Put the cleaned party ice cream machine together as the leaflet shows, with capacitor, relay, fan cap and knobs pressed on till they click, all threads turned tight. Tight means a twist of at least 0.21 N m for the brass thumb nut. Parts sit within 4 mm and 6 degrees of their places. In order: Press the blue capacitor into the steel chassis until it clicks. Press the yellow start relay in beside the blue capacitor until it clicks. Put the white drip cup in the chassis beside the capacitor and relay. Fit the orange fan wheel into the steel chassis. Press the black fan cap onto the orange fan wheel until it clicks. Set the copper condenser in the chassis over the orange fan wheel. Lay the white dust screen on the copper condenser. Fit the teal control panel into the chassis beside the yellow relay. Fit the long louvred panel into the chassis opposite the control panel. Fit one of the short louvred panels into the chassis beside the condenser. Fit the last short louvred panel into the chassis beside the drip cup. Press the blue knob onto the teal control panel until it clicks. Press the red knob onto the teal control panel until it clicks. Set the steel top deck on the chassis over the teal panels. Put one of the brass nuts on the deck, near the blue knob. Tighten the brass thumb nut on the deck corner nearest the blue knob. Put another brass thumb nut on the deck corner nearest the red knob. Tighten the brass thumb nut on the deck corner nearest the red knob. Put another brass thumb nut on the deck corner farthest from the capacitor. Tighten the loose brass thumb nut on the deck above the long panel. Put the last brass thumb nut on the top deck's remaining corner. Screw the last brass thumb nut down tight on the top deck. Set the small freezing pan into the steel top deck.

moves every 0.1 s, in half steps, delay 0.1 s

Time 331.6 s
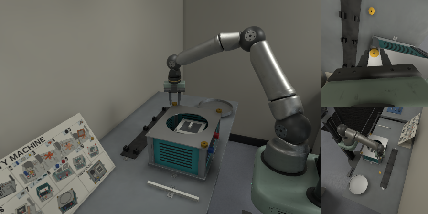C526 R514626505500600500599500511034e593539471

R499500498500390500500e518518529
R500500500500392500500
R501502502500392500500e517524532
R499500498500392500500
R500500500500392500500e516526530
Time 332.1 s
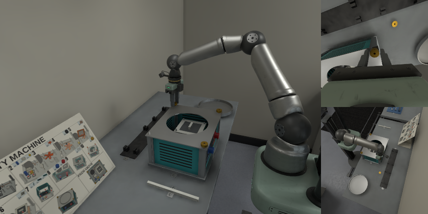C526 R514626505500600500540500592034e598544479

R500500500502392499500
R500502500500392500500e513528529
R500500500500390500500
R501500502500390500500e513532529
R500500500500392500500
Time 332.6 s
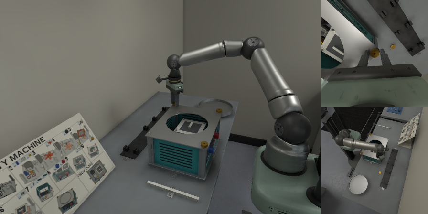C526 R514626505500600500440500580034e602552487

R500502500500392500500e510532527
R500500500500392500500
R500500500500392500500e506534524
R499500498500392500500
R500502500500390500500e504534520
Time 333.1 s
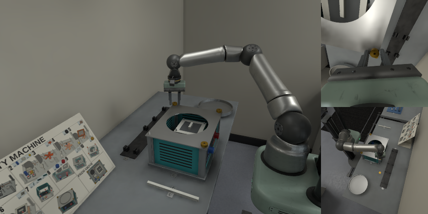C526 R514626505500600500401500488034e603561494

R500500500500392500500
R501500502500392500500e503534519
R500500500501398502500
R500502500500438500500
R499500498500480500500
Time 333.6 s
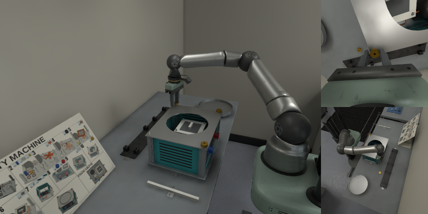C526 R514626505500600500447500415034e604569498

hold
hold
R500500500500548500466
R500500500500594500500e498476488
R500500500500608500500
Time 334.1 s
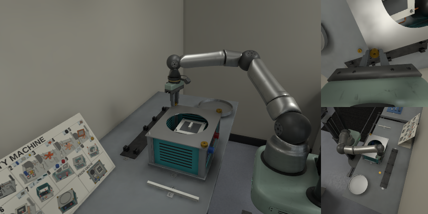C526 R514626505500600500422500438027e604566497

R500500500500608500500e495470482
R500500500500608500500
R500500500500610500500
R500500500500610500500e493470479
R500500500500608500500
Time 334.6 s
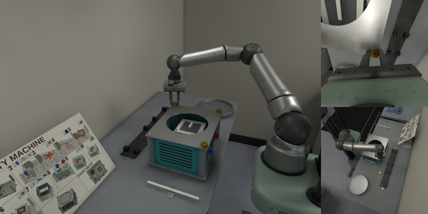C526 R514626505500600500407500537027e603557491

R500500500500608500500
R500500500499610498500e490470476
R500500500499610498500
R500500500500608500500
R502500499500608500500e488474473
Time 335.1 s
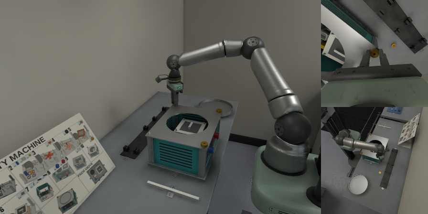C526 R514626505500600500476500597027e600550485

R502500499500608500500
R502500499499608498500e483476473
R502500499499608498500
R502500499500608500500e483478473
R502500499500608500500
